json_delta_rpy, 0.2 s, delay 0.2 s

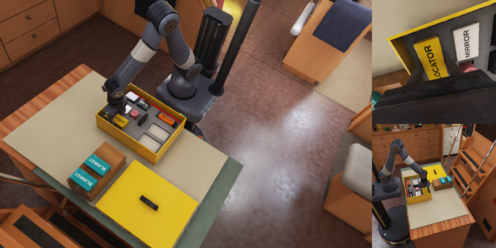R 421 -144 102, -1 0 -100, -100 0 1, 54. Base. Camera 985 354 1191, -56 -16 -81, -52 83 19

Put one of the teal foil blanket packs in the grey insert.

{"arm": {"position": {"x": 2.6, "y": 1.6, "z": 33.1}}}
